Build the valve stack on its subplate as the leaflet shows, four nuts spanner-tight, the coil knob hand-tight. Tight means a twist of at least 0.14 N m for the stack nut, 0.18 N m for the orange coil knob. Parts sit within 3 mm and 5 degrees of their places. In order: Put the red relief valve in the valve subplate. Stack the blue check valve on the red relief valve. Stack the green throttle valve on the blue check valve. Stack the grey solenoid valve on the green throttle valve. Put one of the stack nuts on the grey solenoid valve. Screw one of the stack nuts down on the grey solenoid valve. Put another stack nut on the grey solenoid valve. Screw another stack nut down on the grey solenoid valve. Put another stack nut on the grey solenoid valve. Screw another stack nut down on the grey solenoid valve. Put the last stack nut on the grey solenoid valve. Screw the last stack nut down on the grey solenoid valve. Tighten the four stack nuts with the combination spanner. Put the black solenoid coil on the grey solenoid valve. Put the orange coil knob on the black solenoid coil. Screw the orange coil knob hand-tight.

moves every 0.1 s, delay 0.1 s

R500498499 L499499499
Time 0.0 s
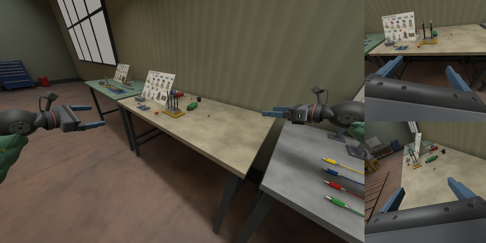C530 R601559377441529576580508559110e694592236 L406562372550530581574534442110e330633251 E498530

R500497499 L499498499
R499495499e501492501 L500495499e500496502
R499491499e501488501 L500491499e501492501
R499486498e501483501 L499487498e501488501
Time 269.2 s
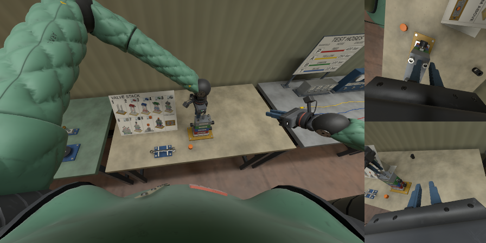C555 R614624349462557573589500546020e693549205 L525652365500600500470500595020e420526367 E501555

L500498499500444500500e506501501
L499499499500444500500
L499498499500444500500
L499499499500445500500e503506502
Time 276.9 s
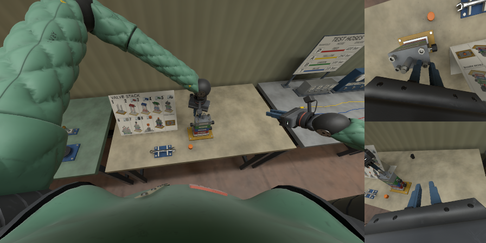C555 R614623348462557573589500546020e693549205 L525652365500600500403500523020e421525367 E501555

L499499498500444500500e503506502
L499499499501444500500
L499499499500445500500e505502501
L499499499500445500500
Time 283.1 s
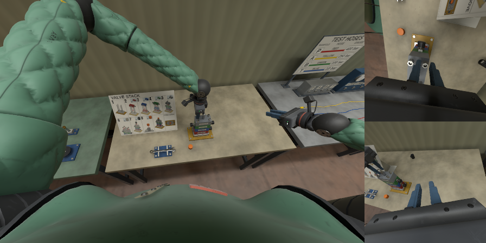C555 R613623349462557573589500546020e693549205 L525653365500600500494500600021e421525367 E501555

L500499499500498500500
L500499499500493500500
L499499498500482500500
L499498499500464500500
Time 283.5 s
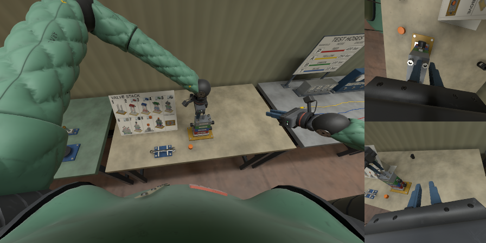C555 R614624349462557573589500546020e693549205 L525653365500600500486500599020e421525367 E501555

L499498499500450500500e504502501
L499498499500444500500
L499499499500444500500
L499499499500444500500e503506502
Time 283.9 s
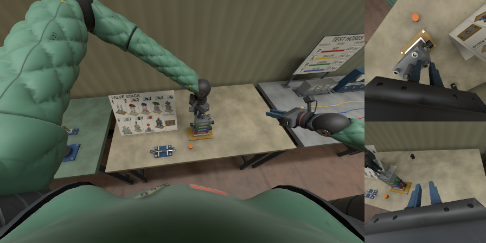C555 R614623349462557573589500546020e693549205 L525653365500600500425500566020e421525367 E501555

L499499499500445500500
L499498499500445500500e504502501
L498499498500443500500
L499498499501444500500
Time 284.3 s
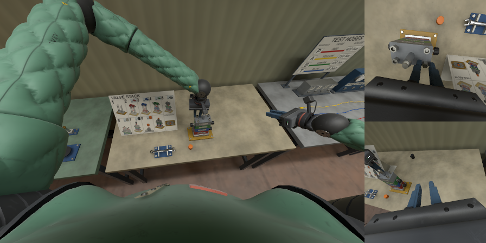C555 R614624349462557573589500546020e693549205 L525653365500600500400500491020e421526367 E501555

L499499499501444500500e503503501
L499499499500445499500
L499498498500444499500e503503501
L499498499500444500500
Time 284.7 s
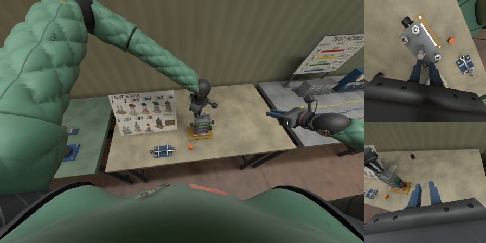C555 R614623349462557573589500546020e693549205 L525652365500600500439500421020e420525367 E501555

L499498499500444500500
L499500499500445500500e504504501
L499499499500443500500
L499498499500444500500
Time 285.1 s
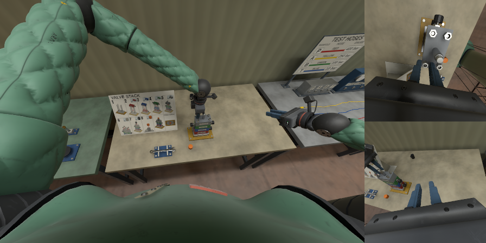C555 R614623349462557573589500547020e693549205 L525652365500600500516500401020e420526367 E501555

L499498499501444500500e503505502
L499499499501444500500e505503502
L499499498500454500500
L498499498500474500500
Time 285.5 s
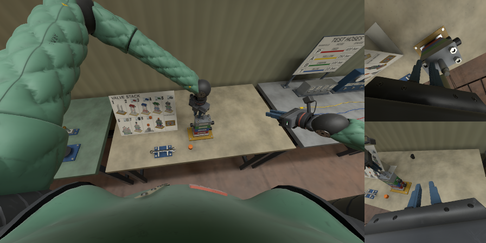C555 R614624349462557573589500547020e693549205 L525653365500600500582500443020e420527368 E501555

L499499499500491500500
L499499499
hold
L499498499500501500497
hold
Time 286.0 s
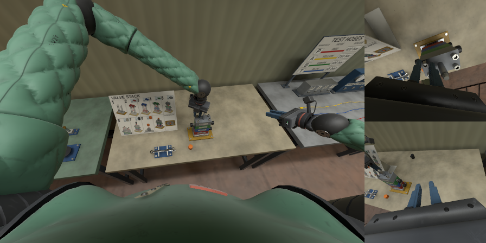C555 R614624349462557573589500546020e693549205 L525653365500600500590500456020e420527367 E501555

hold
L499499498500500500497
hold
L499499499500500500497
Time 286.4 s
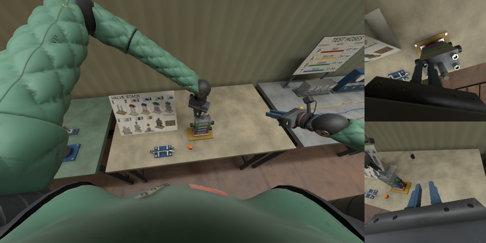C555 R614624349462557573589500546020e693549205 L525653365500600500590500455014e420527368 E501555

hold
L499499499501500499497
hold
L499499499500500500500
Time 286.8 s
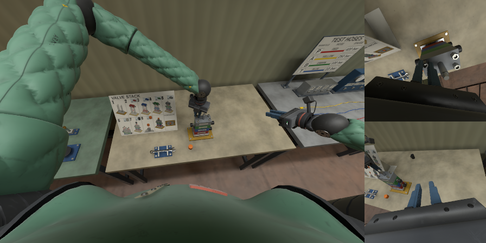C555 R614624349462557573589500546020e693549205 L525653365500600500590500455013e420527368 E501555

hold
hold
L499499499500523500500e505502501
L499499499500546500500
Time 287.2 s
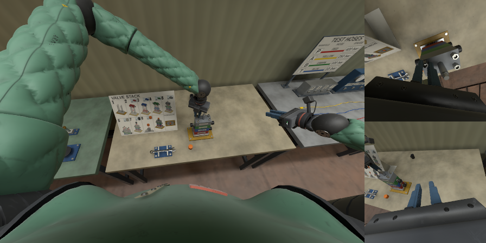C555 R614624349462557573589500546020e693549205 L525653365500600500590500455013e420527368 E501555

L499499499500556500500e505502501
L499499499500555500500
L499499499500555500500e504502501
L499499499500557499500
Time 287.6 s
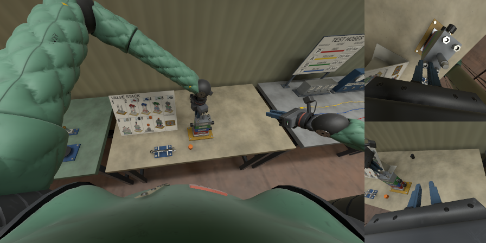C555 R614624349462557573589500546020e693549205 L525653365500600500537500407013e421526367 E501555

L499499499500557500500e504503501
L499499499500557500500
L499499498500556500500e505502501
L499499498500556500500
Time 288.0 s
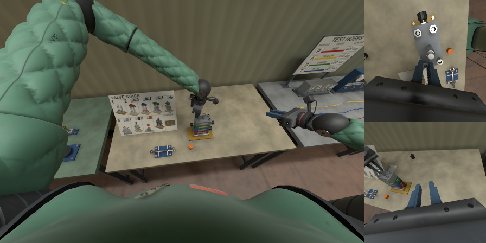C555 R614624349462557573589500546020e693549205 L525653365500600500456500410013e421526367 E501555

L499499498500557500500e504502501
L499499498500556500500
L499499498500556500500
L499499498499557500500e505503501
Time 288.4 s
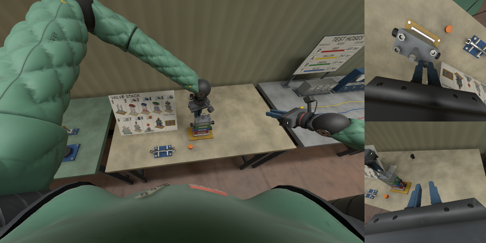C555 R614623348462557573589500546020e693549205 L525653365500600501402500481013e421525367 E501555

L499499498499556500500
L499499498500556500500
L499499498500556500500e504505502
L498499498500552500500
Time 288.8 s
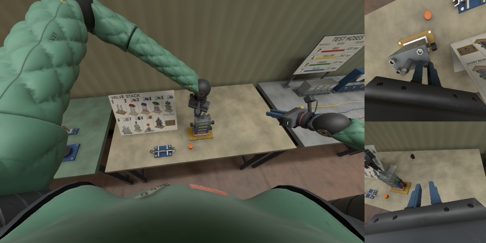C555 R614623348462557573589500546020e693549204 L525653365500600500414500551013e421525367 E501555

L499499499500533500500
L499499499500514500507
hold
hold
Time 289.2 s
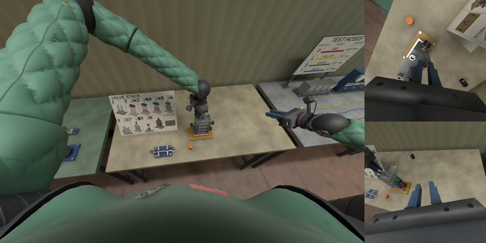C555 R614624349462557573589500546020e693549205 L525653365500600500449500586014e421526367 E501555

hold
hold
L499499499500500500510
L499499499500500500506
hold
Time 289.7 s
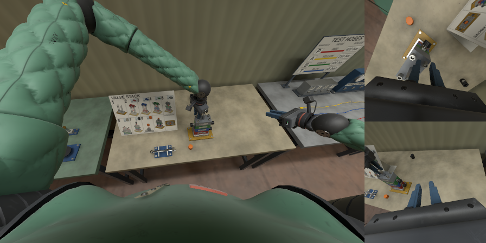C555 R614624349462557573589500546020e693549205 L525654365500600500449500586024e421526367 E501555

hold
hold
hold
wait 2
L499487499500500500516
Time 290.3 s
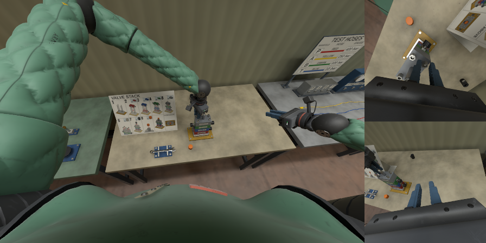C555 R614624349462557573589500546020e693549205 L525654365500600500449500586020e421526367 E501555

L499474498500499500500e499486497
L496463496501495500500e494477494
L490461492500488500500e488477493
L479473485500472500500e482483493
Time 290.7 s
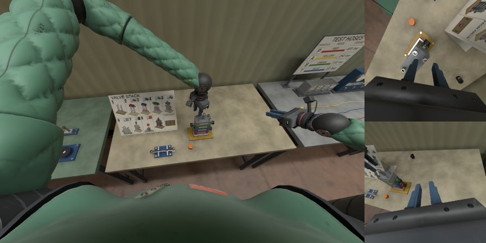C555 R613623348462557573589500546020e693549205 L524642364500600500445500584036e419519365 E501555

L469489478500458500500e478488493
L464499474500451500500e477493493
L463499474500450500500e475495492
L464502473500449500500e461519495
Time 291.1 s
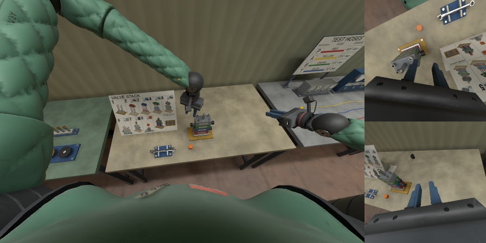C555 R614624349462557573589500547020e694549205 L510637354500600500404500529036e406511361 E501555

L464507473500449500500e446549495
L463517474500449499500e450552494
L462532474500449500500
L465543474500451500500
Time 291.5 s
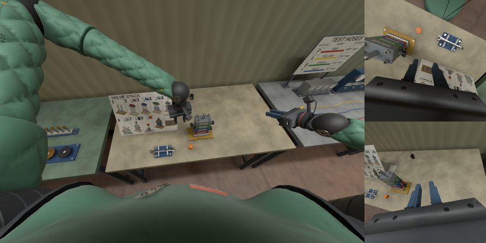C555 R614624349462557573589500547020e694550205 L497643345500600501407501464036e389526358 E501555

L468551475500454500500
L469553477500456500500e474556490
L470552478500458500500e474553487
L469554477500458500500e471557482
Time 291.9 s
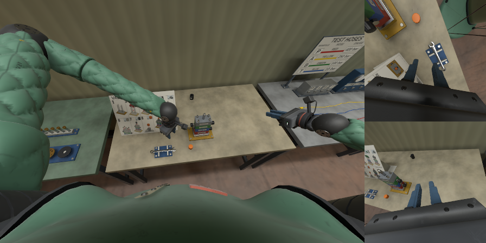C555 R614624349462557573589500546020e694549205 L484665335500600500449500414036e376546355 E501555

L471549479500460500500e471554478
L475543481500466500500e476548478
L482531486501475500500e483534483
L489518492501485500500e491519490
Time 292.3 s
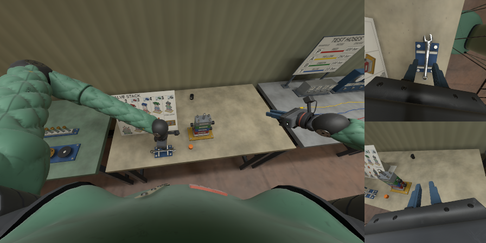C555 R614624349462557573589500547020e694549205 L473685327500600499500499400036e364568346 E501555

L496507497
L499501499500498500500
hold
hold
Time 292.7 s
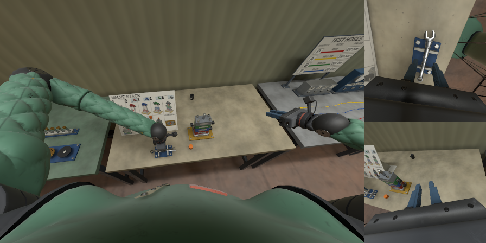C555 R614624349462557573589500546020e694549206 L471688326500600500510500401036e361574343 E501555

hold
hold
hold
hold
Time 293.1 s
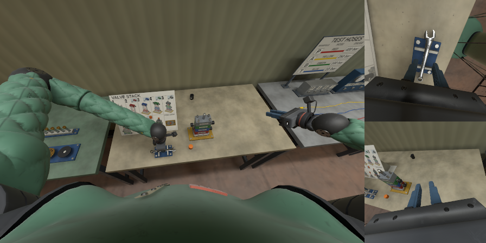C555 R614624349462557573589500546020e694549206 L471688326500600500510500400036e361574343 E501555

hold
hold
L500499499
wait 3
L500510499
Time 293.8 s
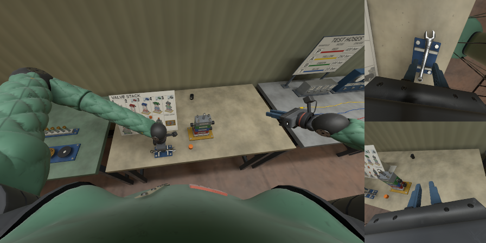C555 R614624349462557573589500546020e694549206 L471688326500600500510500400036e362574343 E501555

L501520499
L501522499500499500500
L500518500e507511502
L500514499e506507503
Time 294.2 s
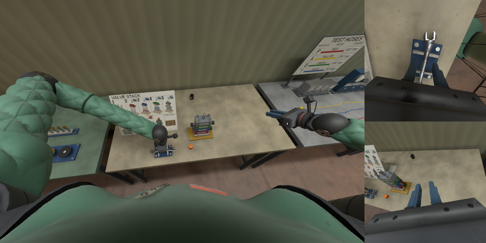C555 R614624349462557573589500546020e694549206 L472696326499600500511500401036e364580343 E501555

L500509499
L499505499
hold
hold
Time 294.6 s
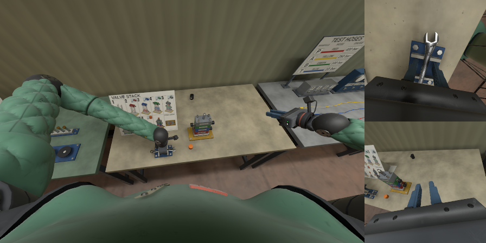C555 R614624349462557573589500546020e694549205 L472699326499600500511500401036e365581343 E501555

hold
L499499499500500499464
hold
hold
hold
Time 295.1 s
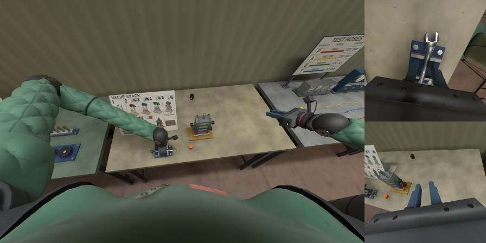C555 R614624349462557573589500546020e694549206 L472699326500600500511500401022e364581343 E501555

hold
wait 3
L501487499501499500500
L504473500500497500500
L512463502500493500500e506484508
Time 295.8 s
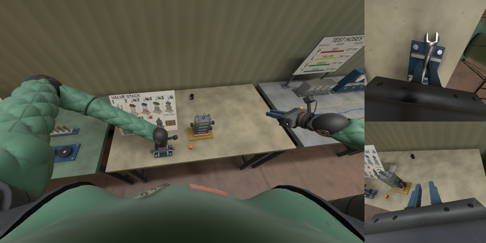C555 R614624349462557573589500546020e694549205 L472696326500600500512500401013e363579343 E501555

L521457503500489500500e512483513
L528452504500485500500e517485515
L533449504500483500500e521488516
L533449504500483500500e522486517
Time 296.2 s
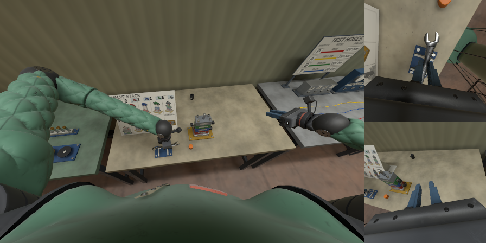C555 R614624349462557573589500546020e694549206 L481680328500600500526500404013e367574347 E501555

L533448504500482500500e526485518
L535450506500481500500e529485519
L538453505500480500500e534488520
L543459506500478500500e540491521
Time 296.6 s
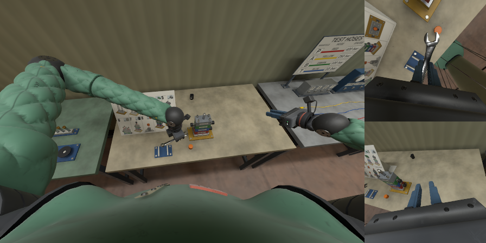C555 R614624349462557573589500546020e694549205 L495659330500600500551500414013e377568354 E501555

L548467507500475500500e546497521
L554480508500472500500e553507520
L557493508500469500500e558517517
L557506508500470499500e556522513
